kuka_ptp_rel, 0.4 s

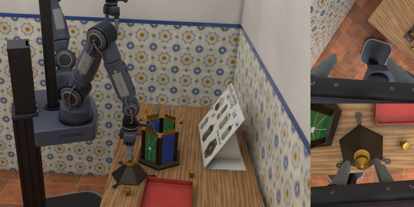R joints 35 18 -11 130 -33 21 7, 255 -398 114, 0 0 -100, -37 -93 0, 52. L joints -7 -5 -10 87 -21 96 7, 342 348 472, 0 0 -100, 22 -98 0, 110. Torso joints 577. Camera -126 -1804 1040, 29 86 -43, 95 -31 4

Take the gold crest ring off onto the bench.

R: PTP_REL {A1 -7.41, A2 -12.63, A3 7.04, A4 -1.93, A5 4.90, A6 18.11, A7 0.03}
R: GRIP(44.2)
L: PTP_REL {A1 0.00, A2 0.08, A3 0.00, A4 -0.06, A5 0.01, A6 0.00, A7 0.01}
